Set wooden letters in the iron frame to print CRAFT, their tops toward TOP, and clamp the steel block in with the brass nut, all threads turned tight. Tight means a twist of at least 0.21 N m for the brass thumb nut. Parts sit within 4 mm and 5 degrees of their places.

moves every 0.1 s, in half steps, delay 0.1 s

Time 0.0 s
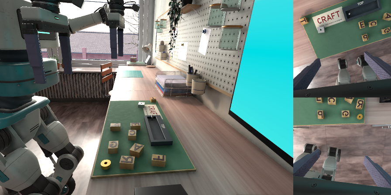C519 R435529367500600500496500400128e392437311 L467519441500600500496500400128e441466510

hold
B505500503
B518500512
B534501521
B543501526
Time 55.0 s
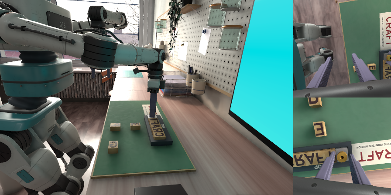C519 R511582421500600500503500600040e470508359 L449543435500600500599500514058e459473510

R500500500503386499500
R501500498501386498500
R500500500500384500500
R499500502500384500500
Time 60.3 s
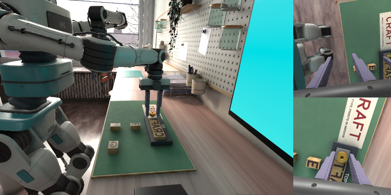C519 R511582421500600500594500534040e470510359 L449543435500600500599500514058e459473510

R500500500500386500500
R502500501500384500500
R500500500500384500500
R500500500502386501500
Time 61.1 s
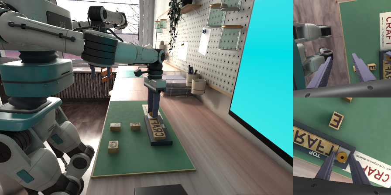C519 R511582422500600500450500587040e471507359 L449543435500600500599500514058e459473510

R500500500501386503500
R500500500500386500500
R500500500501384498500
R500500500500384500500
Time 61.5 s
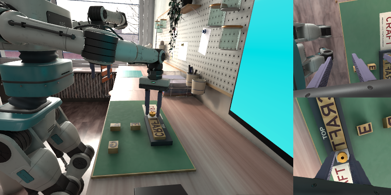C519 R511582422500600500402500518040e471505359 L449543435500600500599500514058e459473510

R500500500500386500500
R500500500500386500500
R500500500500384500500
R500500500500384500500
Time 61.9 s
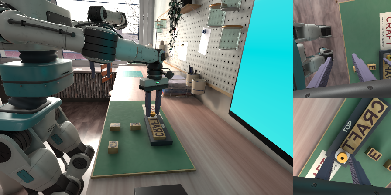C519 R511582421500600500423500436040e471504359 L449543435500600500599500514058e459473510

R500500500500386500500
R500500500500386500500
R500500500500384500500
R500500500499384502500
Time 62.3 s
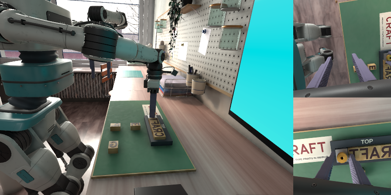C519 R511582422500600500499500400040e471503359 L449543435500600500599500514058e459473510

R500500500499392502481
R500498500500434500500
R500498500500478500500
R500500500500496500500
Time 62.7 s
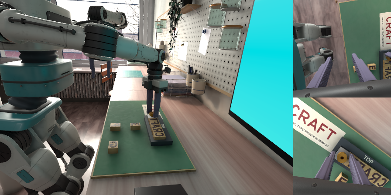C519 R511582422500600500558500418039e471503359 L449543435500600500599500514058e459473510

hold
hold
R500502500500508500500
R500502500500550500500
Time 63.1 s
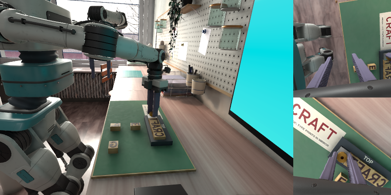C519 R511582422500600500558500419028e471503359 L449543435500600500599500514058e459473510

R500502500500592500500
R500502500500610500500
R500502500500614500500
R500502500500616500500
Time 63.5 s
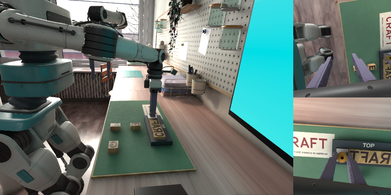C519 R511582422500600500494500400028e471503359 L449543435500600500599500514058e459473510

R500502500500616500500
R500502500498616499500
R502502501498616499500
R502502501500616500500
